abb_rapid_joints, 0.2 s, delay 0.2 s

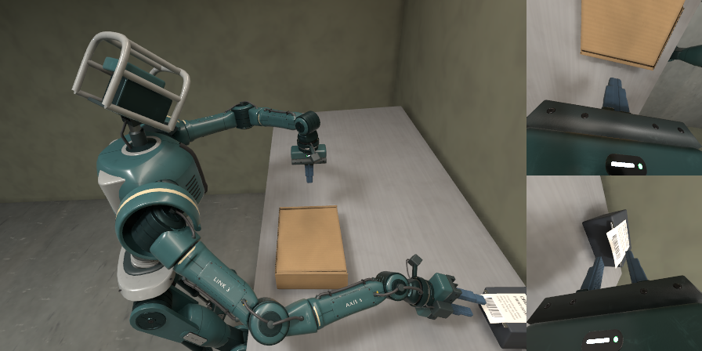R joints 41 37 -31 60 2 -30 -42, 715 -470 88, 88 -31 -36, 35 -11 93, 40. L joints 88 16 -80 80 85 -99 -47, 505 42 188, 1 1 -100, -94 34 0, 0. Torso joints 385. Base. Camera 191 -812 828, 15 82 -56, 96 -25 -11
T_ROB_R: MoveAbsJ [41.5,36.7,-30.6,59.6,1.7,-30.1,-41.7], vmax, fine, tool0;
T_ROB_R: g_MoveTo 39.8;
T_ROB_L: MoveAbsJ [87.5,16.0,-79.7,80.0,85.3,-99.5,-46.6], vmax, fine, tool0;
T_ROB_L: g_MoveTo 0.0;
Set_torso [384.6];
Set_base [0.0,0.0,0.0];

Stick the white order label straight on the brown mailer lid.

T_ROB_R: MoveAbsJ [46.4,32.6,-31.1,48.0,-1.2,-23.1,-42.0], vmax, fine, tool0;
T_ROB_L: g_MoveTo 0.4;
